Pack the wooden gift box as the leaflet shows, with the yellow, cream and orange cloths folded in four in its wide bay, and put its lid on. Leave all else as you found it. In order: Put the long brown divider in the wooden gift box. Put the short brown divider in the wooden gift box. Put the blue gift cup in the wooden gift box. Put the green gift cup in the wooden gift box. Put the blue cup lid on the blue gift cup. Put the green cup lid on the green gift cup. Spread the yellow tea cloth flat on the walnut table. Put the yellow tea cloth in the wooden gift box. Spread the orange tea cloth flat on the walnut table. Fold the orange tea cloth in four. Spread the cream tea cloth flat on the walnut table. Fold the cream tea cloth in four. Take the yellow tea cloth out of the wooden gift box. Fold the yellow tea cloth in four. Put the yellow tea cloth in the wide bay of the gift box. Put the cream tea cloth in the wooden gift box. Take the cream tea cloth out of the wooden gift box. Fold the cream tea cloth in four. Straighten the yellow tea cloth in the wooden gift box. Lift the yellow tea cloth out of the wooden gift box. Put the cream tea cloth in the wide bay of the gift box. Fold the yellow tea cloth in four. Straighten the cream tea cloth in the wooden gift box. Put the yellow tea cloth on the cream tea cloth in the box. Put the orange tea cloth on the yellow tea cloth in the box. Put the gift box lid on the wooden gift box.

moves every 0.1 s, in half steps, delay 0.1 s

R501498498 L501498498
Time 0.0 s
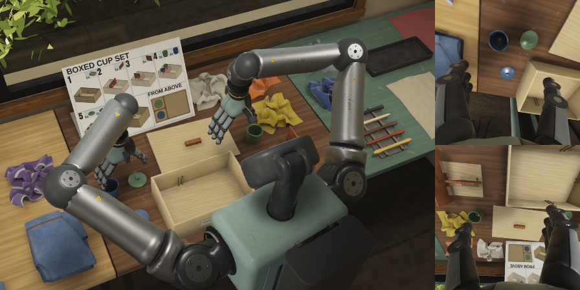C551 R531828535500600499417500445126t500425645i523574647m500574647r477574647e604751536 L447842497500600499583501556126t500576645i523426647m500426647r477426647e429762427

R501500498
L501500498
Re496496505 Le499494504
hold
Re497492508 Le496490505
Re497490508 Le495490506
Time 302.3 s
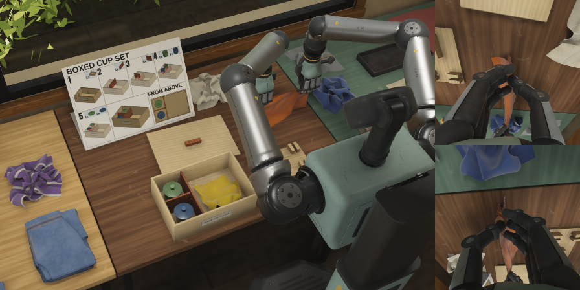C551 R600857610501600498543497410000t500487644i523500645m500505647r477497645e661763576 L555857588501600498457502590000t500509646i523504645m500493649r477502645e529764521

R498486499 L498486499
R498488499 L498488499
R500492497 L500492497
R500494497 L498496496
hold
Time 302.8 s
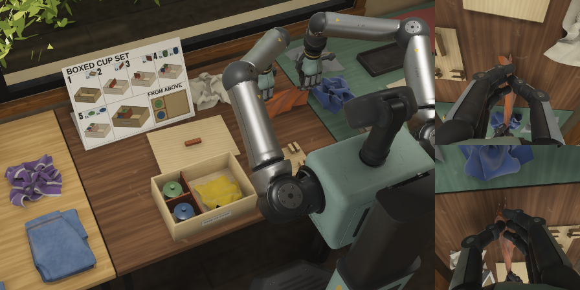C551 R600854610501600498544497410000t500487644i523500645m500505647r477497645e661762576 L555854588501600498457503590000t500509646i523504645m500493649r477502645e530763520

hold
hold
hold
hold
L501498498
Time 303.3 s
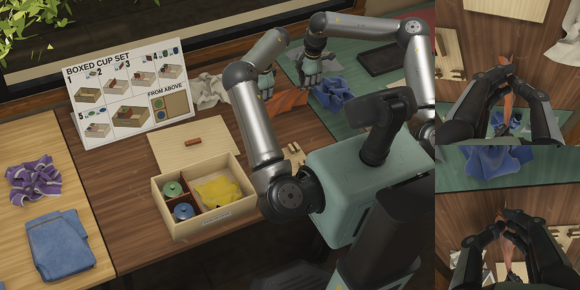C551 R600854611501600498543497410000t500487644i523500645m500505647r477497645e661762576 L555854588501600498457503590000t500509646i523504645m500493649r477502645e530763520

hold
hold
hold
hold
hold
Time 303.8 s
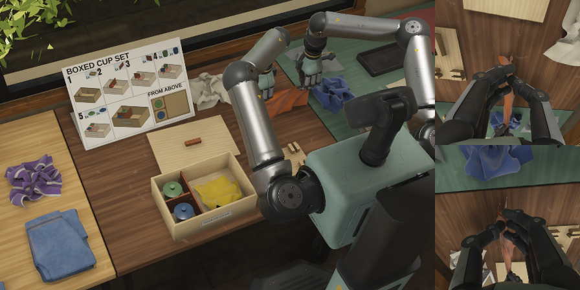C551 R600854611501600498543497410000t500487644i523500645m500505647r477497645e661762576 L555854588501600498457503590000t500509646i523504645m500493649r477502645e530763520

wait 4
R499490502 L496492502
R495482506 L495484506
R494480508 L495480506
R495482506 L495480506
R498488503
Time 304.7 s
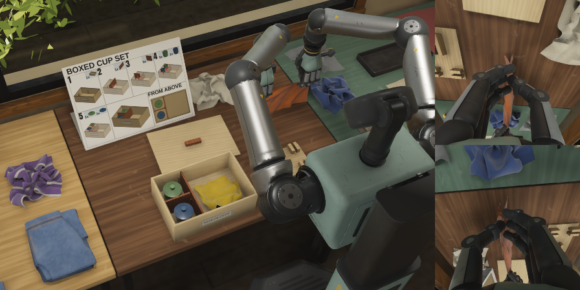C551 R599851613501600498543497410000t500487644i523500645m500505647r477497645e659761575 L554850590501600498456503590000t500509646i523504645m500493649r477502645e532761521

hold
L500498497
hold
hold
hold
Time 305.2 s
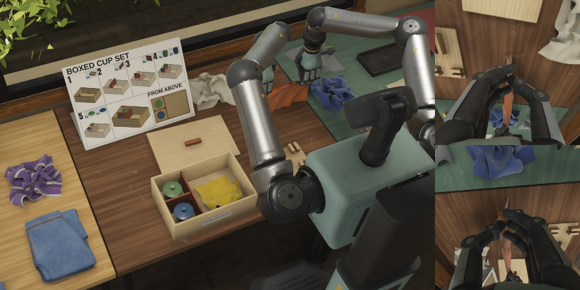C551 R599850613501600498543497410000t500487644i523500645m500505647r477497645e658760575 L554850590501600498457503590000t500509646i523504645m500493649r477502645e533761521

hold
hold
hold
hold
hold
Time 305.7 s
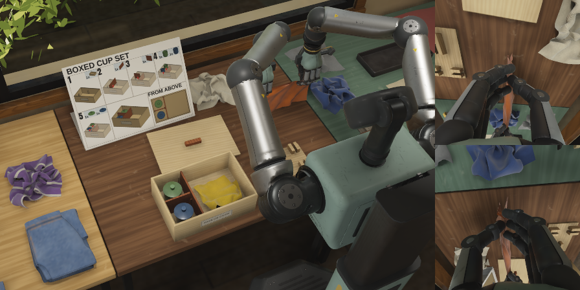C551 R599850613501600498543497410000t500487644i523500645m500505647r477497645e658760575 L554850590501600498457503590000t500509646i523504645m500493649r477502645e533761521

hold
hold
hold
hold
hold
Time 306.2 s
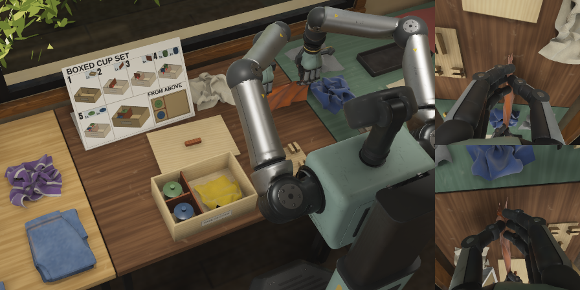C551 R599850613501600498543497410000t500487644i523500645m500505647r477497645e659760575 L554850590501600498457503590000t500509646i523504645m500493649r477502645e533761521

hold
hold
hold
R501500496 L501502496
R502504494 L499506494
R501508493 L501508493
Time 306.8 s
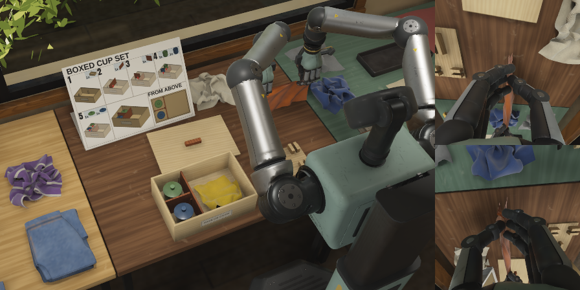C551 R599851613501600498544497410000t500487644i523500645m500505647r477497645e659761575 L554850590501600498457503590000t500509646i523504645m500493649r477502645e532762521

R502512491 L502510491
R504512488502500501500 L504512488503500500500
R506512487504500501500 L505514484504500501500
R508510483506500502500 L506512482505500504500
R508510481508500503500 L508512481506500502500
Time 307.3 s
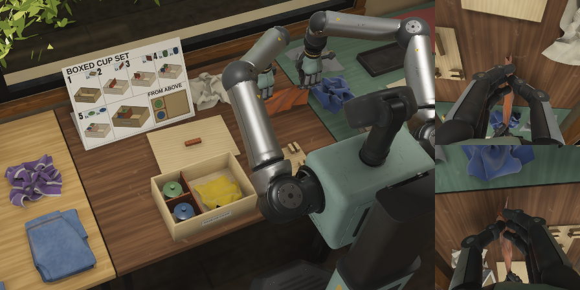C551 R600854610501600500543499410000t500487644i523500645m500505647r477497645e663762576 L555854588500600500457500590000t500509646i523504645m500493649r477502645e528762519

R508510483 L508512481506500502500
R508512483505500504500 L506512482506500502500
R506512482506500505500 L506512482506500502500
R506510482508500503500 L508512481506500502500
R508510483506500502500 L506512482506500502500
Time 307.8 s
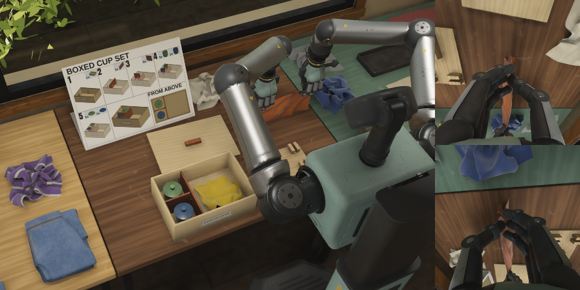C551 R602858606497600505543506410000t500487644i523500645m500505647r477497645e670764577 L557858584498600505457494590000t500509646i523504645m500493649r477502645e523763517

R506512482506500502500 L506512482508500503500
R508512481508500503500 L506512482508500503500
R509510482508500503500 L508510483506500502500
R508510483508500503500 L509510482506500502500
R506512482508500503500 L508512481508500503500
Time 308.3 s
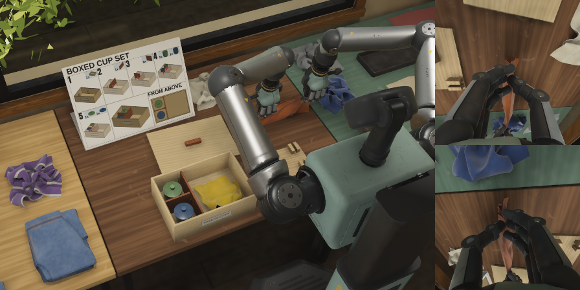C551 R604861602495599511543512411000t500487644i523500645m500505647r477497645e674765577 L559861580495599511457488590000t500509646i523504645m500493649r477502645e520764516

R506512482505500504500 L506512482508500503500
R508512483505500504500 L505512484508500503500
R507514485508500503500 L507512485508500503500
R507514485508500503500 L508514483506500502500
R506512482508500503500 L506514482505500504500
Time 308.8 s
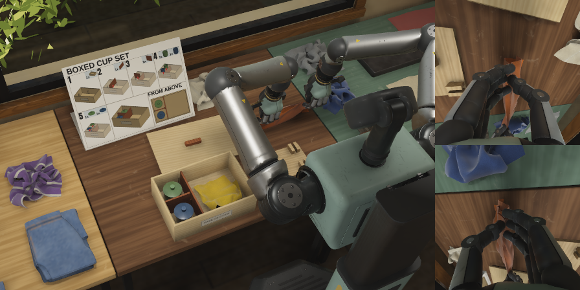C551 R606866598491598518543520412000t500487644i523500645m500505647r477497645e680768577 L561865576492598519458480588000t500509646i523504645m500493649r477502645e518765515

R506512482508500503500 L505512484506500505500
R507512485508500503500e506502499 L505512484508500503500
R507512485508500503500 L506514482508500503500
R505510484508500503500 L506514482508500503500
R508512483506500502500 L508512483508500503500
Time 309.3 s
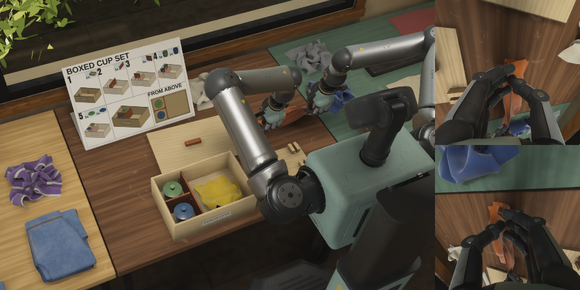C551 R607869594488596525542528413000t500487644i523500645m500505647r477497645e682769577 L563869572488596525459473587000t500509646i523504645m500493649r477502645e518766516

R507512485506500502500 L507510485506500502500
R505512484508500503500 L505512484506500502500
R505512484508500503500 L505512484508500503500
R505512484506500505500 L505512484508498503500e511502506
R507512485506500505500 L505512484508498503500
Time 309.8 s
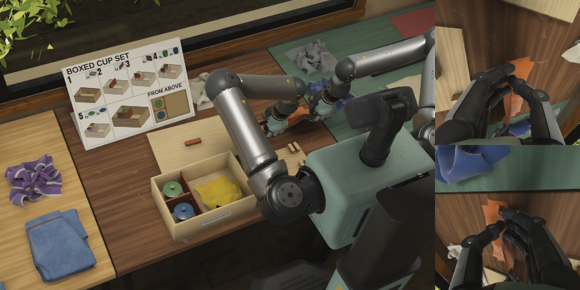C551 R609873591486594531541534415000t500487644i523500645m500505647r477497645e684771577 L565873568485594531459466585000t500509645i523504645m500493649r477502645e519767517

R508510483508500503500 L508512483508500503500
R506510482508500503500 L508512483506502502500
R505512484506500502500 L505512484506500502500
R505512484506500502500 L505512484506500505500
R508512483508500503500 L506512482506500505500
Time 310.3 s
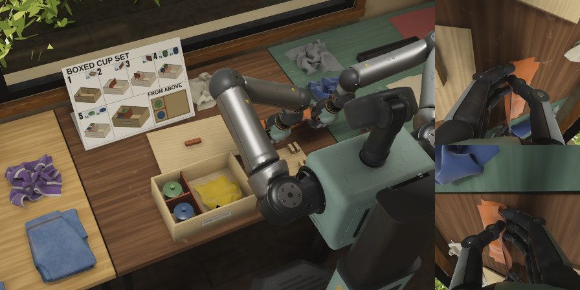C551 R611877587483591537540540418000t500487644i523500645m500505647r477497645e685774578 L566876564483591537460459582000t500509645i523504645m500493649r477502645e522769519

R508510483508500503500 L506512482506500502500
R505508484506500502500 L507510485506500502500
R503506487504500501500 L504508488
R503504490503500502500e503516502 L503506487503500502500
R503504490e509520502 L502504491
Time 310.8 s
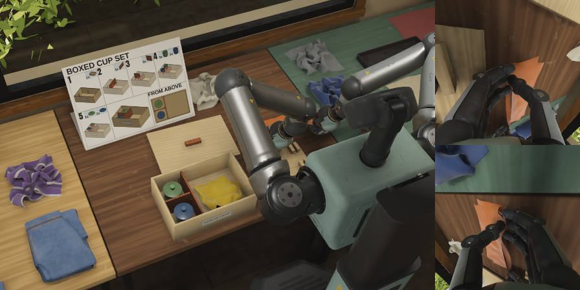C551 R613880584480589541539546420000t500487644i523500645m500505647r477497645e685777578 L568879561480589541462455580000t500509645i523504645m500493649r477502645e526770521

R503502492502500501500e506520502 L503502492503500500500
Re502510501
hold
hold
hold
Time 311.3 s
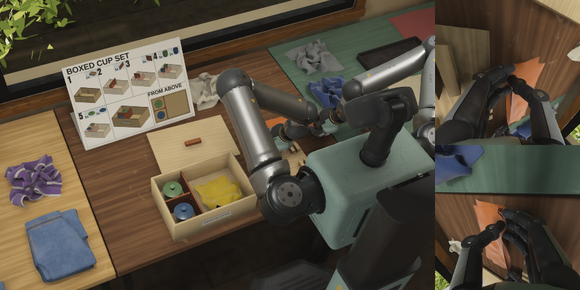C551 R613880583480588542538547420000t500487644i523500645m500505647r477497645e686779578 L569880560480588542462453580000t500509645i523504645m500493649r477502645e526771521

hold
hold
R498498499
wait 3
Ri500501500m500494498r500501500 Lt500493496i500498500m500509496r500499500
Rt500501499i500507501m500501499r500508501 Lt500499498i500491501m500502497r500492501
Rt500497501i500514502m500509500r500516502 Lt500506500i500483502m500494498r500484502
Rt500495501i500515502m500511500r500518502 Lt500509500i500482502m500492498r500483501
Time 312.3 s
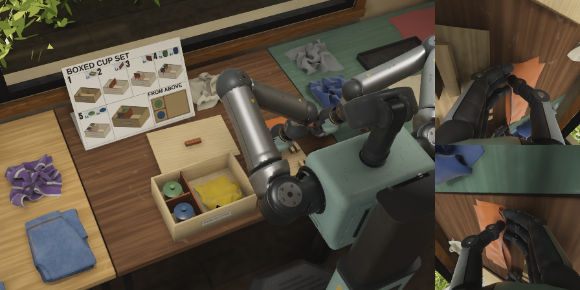C551 R613880583480588542538547420001t500487644i523505646m500506647r477503646e686779578 L569880560480588542462453580000t500509645i523497645m500491647r477496646e526771521

Rm500510500r500513501 Lt500510500m500491499
Lt500506500
Ri500502500 Li500495501r500496501
Li500495501m500495501
Lm500495501r500497501
Li500495501m500495501r500497501
Lm500495501
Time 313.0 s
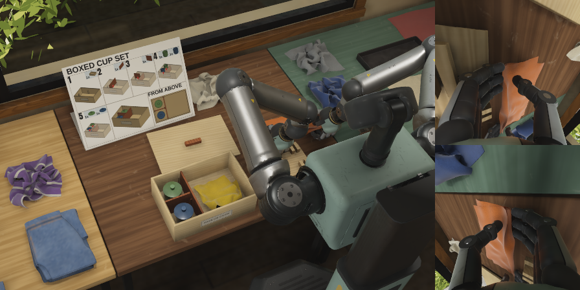C551 R613880583480588542538547420016t500482645i523516647m500516647r477516647e686779578 L568879561480588542462453580016t500518645i523485646m500484646r477484647e526771521

Li500495501r500497501
Li500495501
Li500495501m500495502
Li500495501
hold
Li500495501
R498496499 L499502494r500497500
R498494499 L499500494i500495501
R500490497 L499494494i500495501
R501486496498500499500 L501490496497500500500
R500484497 L501486496m500498501r500501500
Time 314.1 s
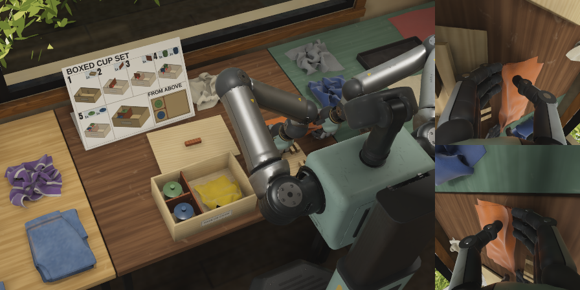C551 R613879583480589542538546420016t500482645i523516647m500516647r477516647e686778578 L568878560480589541462454580019t500518645i523480647m500481648r477482647e526770521

R498482499497500498500 L500480497498500499500i500502500m500502499r500502500
R498480499497500498500 L499480502497500498500i500504500m500504499
R497480500497500498500 L498482503495500496500
R496482505495500496500 L496482505495500496500r500501500
R497484508495500496500 L495482506495500496500
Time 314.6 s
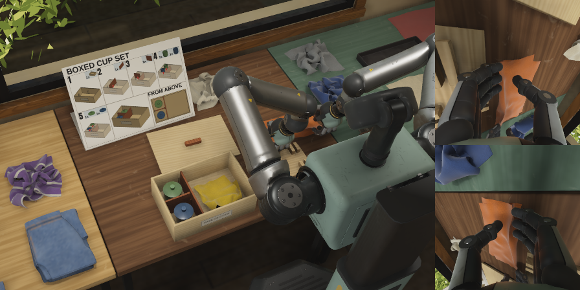C551 R613874583481590539539543419016t500482645i523516647m500516647r477516647e687775577 L568874561482590539461457582017t500518645i523483647m500483647r477483647e524767519

R494484508494500498500 L494484508494500498500
R493486509494500498500 L493486509494500498500
R493488509494500498500 L494488511494500498500
R494488508495500496500 L495488509495500496500
R495490506495500496500 L495490506497500498500
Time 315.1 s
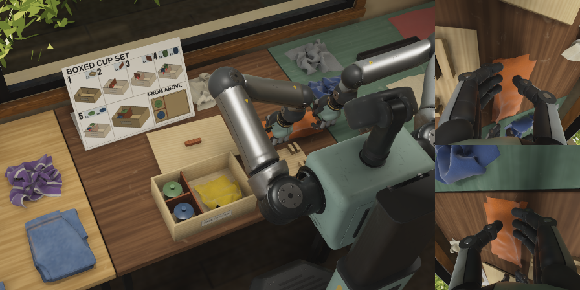C551 R611871586484593533540537416016t500482645i523516647m500516647r477516647e687773577 L567870564484593533460463584016t500518645i523484647m500484647r477484647e520765517

R496492505 L495492503497500498500
R498492503498500499500 L498494503
R498494503498500499500 L498494503
L497496500499500502500
R498498499
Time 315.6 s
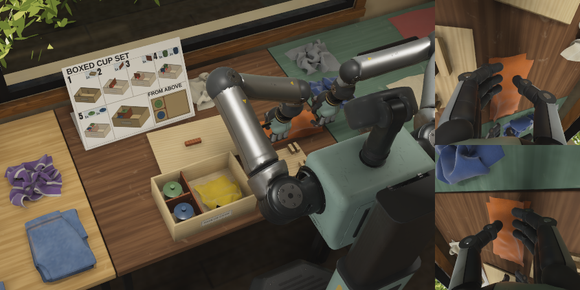C551 R611870588485594531541534415016t500482645i523516647m500516647r477516647e687772577 L566869565485594531460465585016t500518645i523484647m500484647r477484647e519765516

hold
hold
R499498502t500502500i500498500m500498500r500498500 L497498500t500498500i500503500m500502500r500502500
R498498506t500505500i500494500m500494500r500495500 L495498506t500495500i500506500m500506500r500505500
R497500510r500495500 L493500512r500505500e500500500
R494500513t500505500i500494500m500494500r500495500 L490500515t500495500i500506500m500506500r500505500e500500500
